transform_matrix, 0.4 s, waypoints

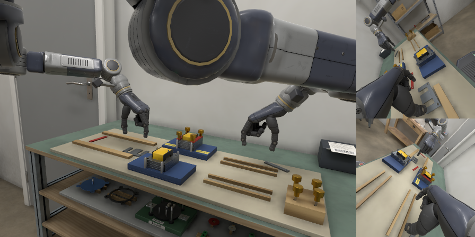R 568 -244 96, 0 0 -100, 0 100 0, 45, tips 15 6 124, 15 89 125, 7 44 74, -10 40 66, -22 39 60. L 465 151 90, -1 0 -100, -7 100 0, 46, tips 15 -5 125, 15 -88 125, 6 -44 74, -10 -40 66, -22 -39 60. Base. Camera -157 -336 329, 86 45 -23, 47 -88 4
right matrix: -1.000 -0.003 -0.004 0.568 -0.003 1.000 -0.005 -0.244 0.004 -0.005 -1.000 0.096; gripper: 0.045; thumb: 0.015 0.006 0.124; index: 0.015 0.089 0.125; middle: 0.007 0.044 0.074; ring: -0.010 0.040 0.066; little: -0.022 0.039 0.060
left matrix: -0.997 -0.071 -0.006 0.465 -0.071 0.997 -0.002 0.151 0.006 -0.001 -1.000 0.090; gripper: 0.046; thumb: 0.015 -0.005 0.125; index: 0.015 -0.088 0.125; middle: 0.006 -0.044 0.074; ring: -0.010 -0.040 0.066; little: -0.022 -0.039 0.060
base: 0.000 0.000 0.000

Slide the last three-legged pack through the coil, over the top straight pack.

right matrix: -0.895 0.446 -0.002 0.619 0.446 0.895 -0.008 -0.303 -0.001 -0.008 -1.000 0.090; gripper: 0.046; little: -0.021 0.039 0.060
left matrix: -0.997 -0.072 -0.006 0.462 -0.072 0.997 -0.002 0.152 0.006 -0.002 -1.000 0.085; gripper: 0.045; middle: 0.006 -0.043 0.074; little: -0.021 -0.039 0.060
